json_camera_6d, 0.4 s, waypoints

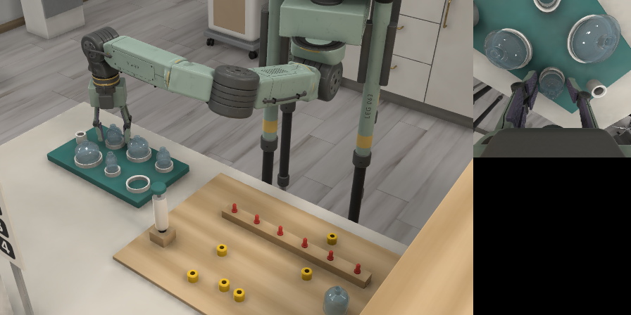R -313 -61 1510, 0 81 58, -100 3 -5, 54. Camera 883, 0 -81 -58
{"arm": {"position": [-0.313, -0.061, 1.510], "rotation": [0.062, 0.581, -0.812, -0.998, 0.032, -0.053], "gripper": 0.054}}

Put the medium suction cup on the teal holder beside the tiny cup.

{"arm": {"position": [-0.311, -0.088, 1.487], "rotation": [0.062, 0.582, -0.811, -0.998, 0.032, -0.054], "gripper": 0.054}}
